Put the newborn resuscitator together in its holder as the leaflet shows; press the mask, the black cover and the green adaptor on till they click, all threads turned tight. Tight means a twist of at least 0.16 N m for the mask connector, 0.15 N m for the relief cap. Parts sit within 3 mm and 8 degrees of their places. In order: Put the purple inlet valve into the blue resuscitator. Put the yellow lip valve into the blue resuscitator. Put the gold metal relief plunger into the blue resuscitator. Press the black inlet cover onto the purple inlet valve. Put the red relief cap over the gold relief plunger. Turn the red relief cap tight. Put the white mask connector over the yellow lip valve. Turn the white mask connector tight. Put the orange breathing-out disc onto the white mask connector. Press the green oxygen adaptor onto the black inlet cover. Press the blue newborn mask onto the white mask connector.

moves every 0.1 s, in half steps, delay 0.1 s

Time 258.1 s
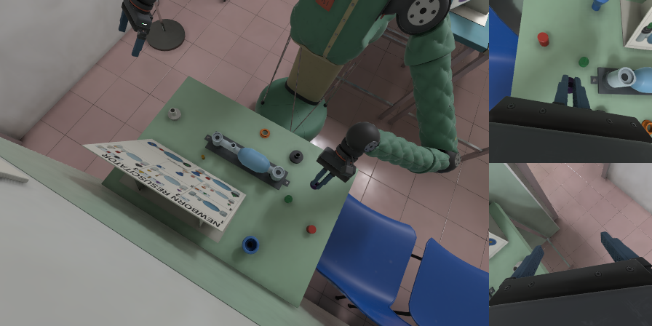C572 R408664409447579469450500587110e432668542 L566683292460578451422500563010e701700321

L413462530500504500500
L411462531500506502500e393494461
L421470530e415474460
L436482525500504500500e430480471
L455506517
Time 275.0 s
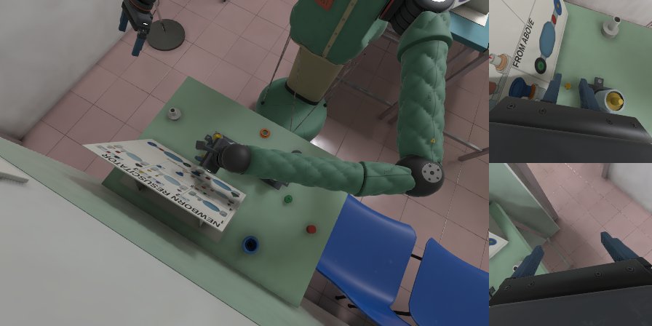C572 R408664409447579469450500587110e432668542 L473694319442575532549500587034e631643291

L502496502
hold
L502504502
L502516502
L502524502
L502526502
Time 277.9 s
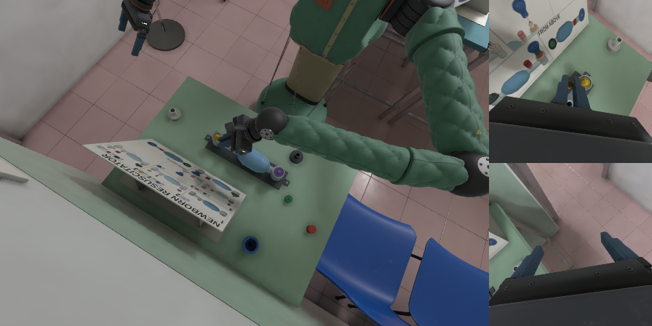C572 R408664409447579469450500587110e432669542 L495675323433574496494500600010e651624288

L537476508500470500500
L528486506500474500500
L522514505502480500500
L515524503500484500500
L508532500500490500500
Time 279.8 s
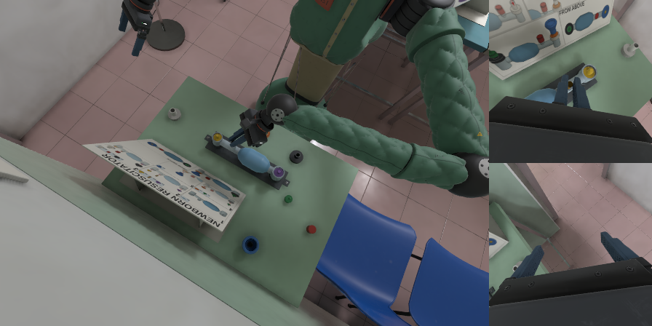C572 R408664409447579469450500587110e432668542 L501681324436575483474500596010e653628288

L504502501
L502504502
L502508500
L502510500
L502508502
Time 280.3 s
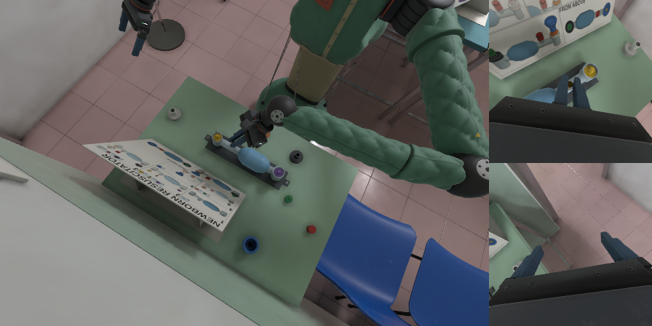C572 R408664409447579469450500587110e432668542 L501683324436575483474500596010e653630288

L502508502
L502506502
hold
hold
hold
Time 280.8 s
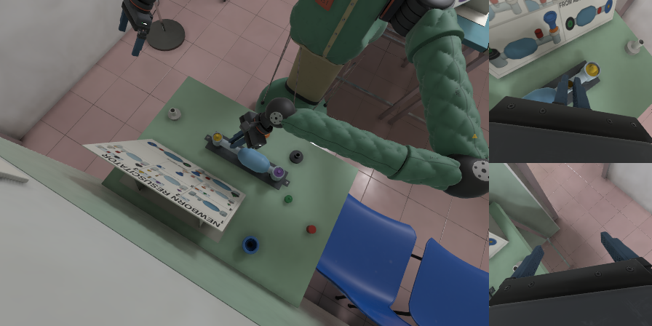C572 R408664409447579469450500587110e432668542 L501685324436575483474500596010e653631288

L504498499500500500513
hold
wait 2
L502488502
L502474502
L510464500500498500519e500476498
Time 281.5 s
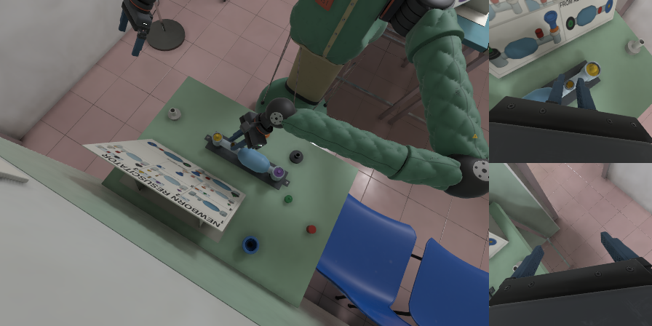C572 R408664409447579469450500587110e432668542 L501684324436575483474500596023e653630288

L527464500500494500500
L549472499500488500500
L571492496502482498500
L589508494502476498500e556508504
L599512494502474498500e565512508
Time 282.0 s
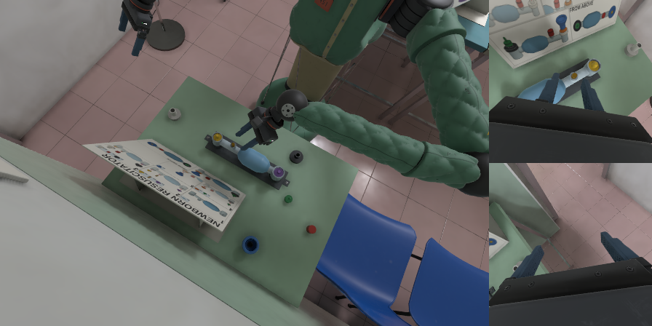C572 R408664409447579469450500587110e432669542 L516679323440575474461500592042e665627289

L601514493502472498500e566514510
L605516492502472498500e571512513
L603514493502472498500e569512515
L605514492502472498500e571512517
Re497512488 L603514495502472498500e572510518
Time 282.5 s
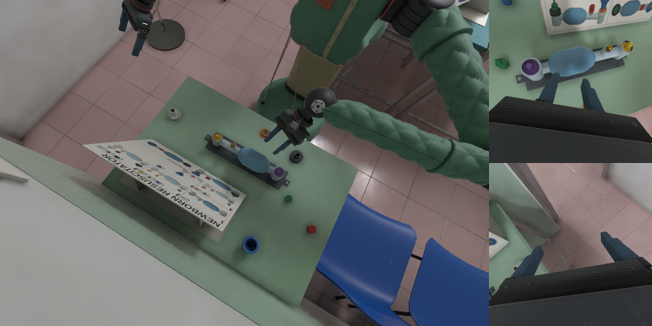C572 R408664409447579469450500587110e432668542 L540682321448577462441499580042e686630293

L603518493501474496500e571514523
L583520493501478496500e553512519
L561540496502482498500e534518513
L536544498502488498500
L516534498
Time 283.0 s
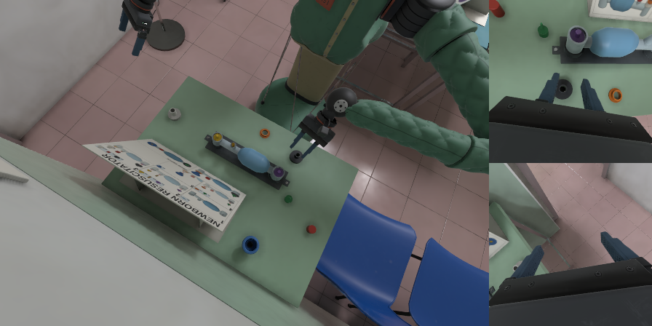C572 R408664409447579469450500587110e432668542 L562690320459578454425500566042e700634297

L506522501500498500500
L502508502
hold
hold
hold
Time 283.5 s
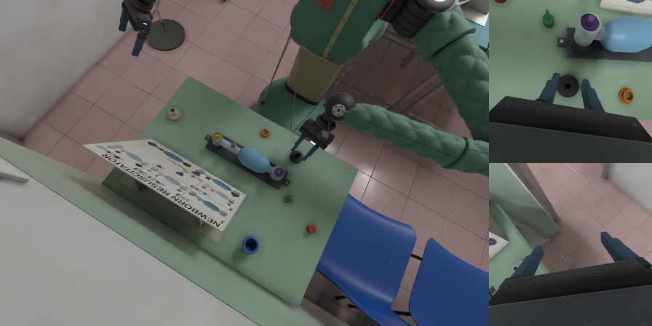C572 R408664409447579469450500587110e432668542 L563695320460579453424500565042e700636298

L502510500
L502524500
L502526502
L502522502
L502514502
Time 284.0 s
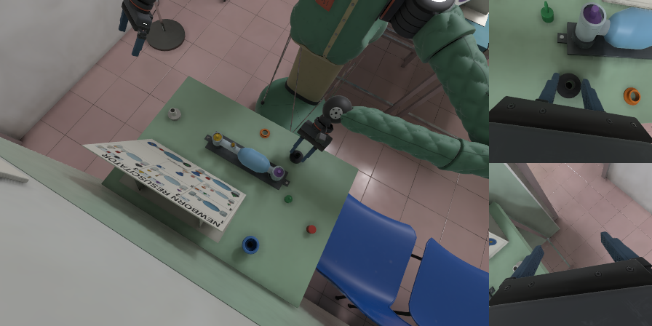C572 R408664409447579469450500587110e432668542 L563700320460579453424500565042e700639298

hold
hold
L502498502500500500460
L502498502500500500460
L502498502500500500460
L502498502500500500461
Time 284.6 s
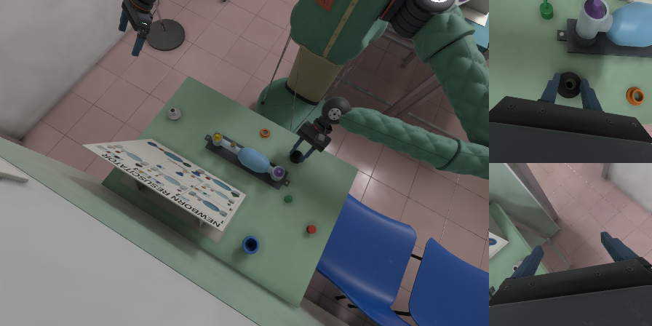C572 R408664409447579469450500587110e432668542 L563701320460579453424500565018e700640298

hold
L502498500
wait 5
L502482502e497486497
L502464500
L497442495
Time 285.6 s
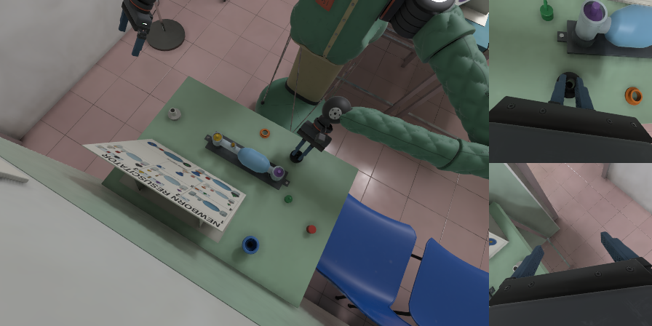C572 R408664409447579469450500587110e432668542 L563697320460579453424500565018e700637298

L489430488
L471420474e477460489
L458426460500502500500e466460487
L445438449e462470484
L440452442e453482482
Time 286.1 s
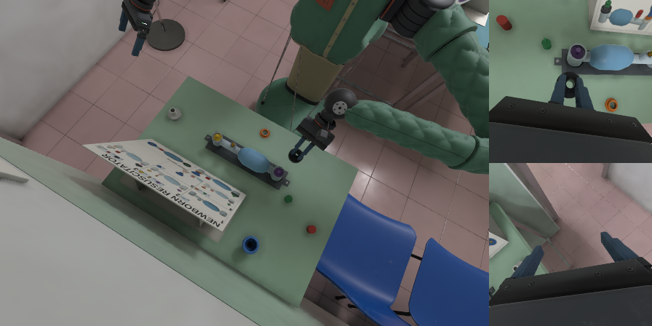C572 R408664409447579469450500587110e432668542 L553679312460579454425500566018e694628295

L444466443e456488486
L455484455498502502500e460496489
L468508468e471508490
L483528481e478516495
L494536493
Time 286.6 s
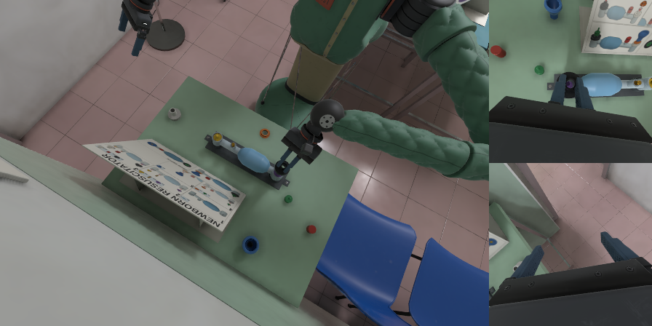C572 R408664409447579469450500587110e432668542 L542678301459578454425500567018e686627293

L500526498
L502514502
hold
hold
hold
hold
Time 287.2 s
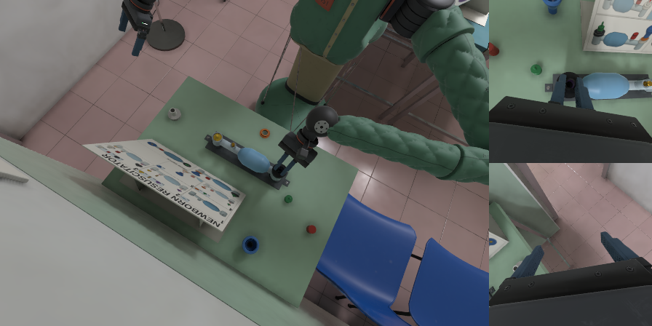C572 R408664409447579469450500587110e432668542 L542683300459578454425500567018e686629293

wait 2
L502498500
L502502500
L502504500
L504504501
L504504501
L502502502
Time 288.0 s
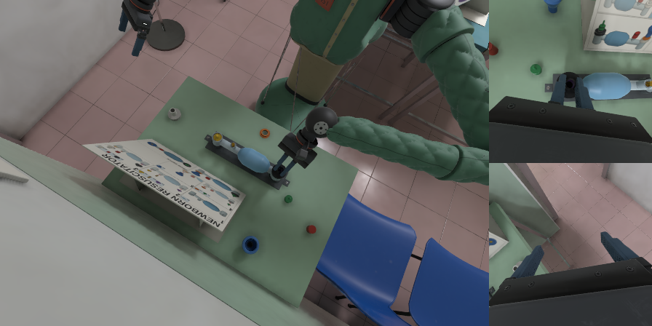C572 R408664409447579469450500587110e432668542 L542684300459578454425500567018e686630293

L502502500
L502504500
L502504502
L502504502
hold
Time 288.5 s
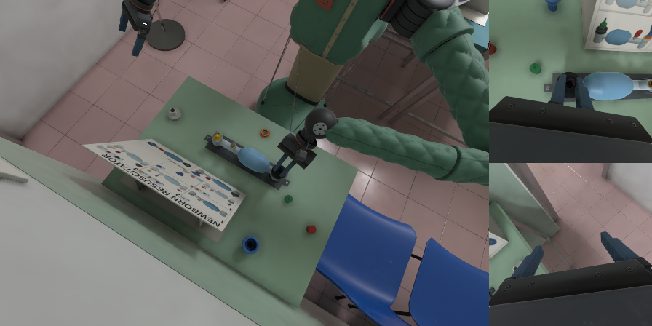C572 R408664409447579469450500587110e432668542 L542686300459578454425500567018e686631293

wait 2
L502502502
L502508502
L502512502
L502516502502500500500
L502520500
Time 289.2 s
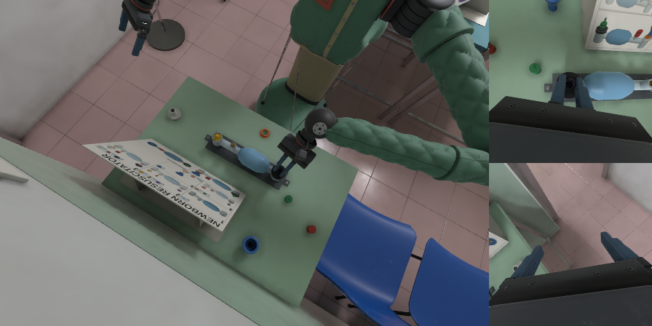C572 R408664409447579469450500587110e432668542 L542686300458578453425500567018e686632293

L502520500
hold
hold
L502514500
L502510500e493498497
L502504500
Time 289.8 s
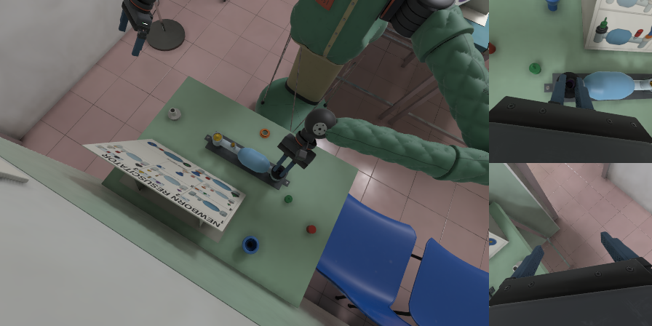C572 R408664409447579469450500587110e432669542 L542686300458578453425500567018e686631293

L502502502
L502500502
hold
hold
L502500502500500500513
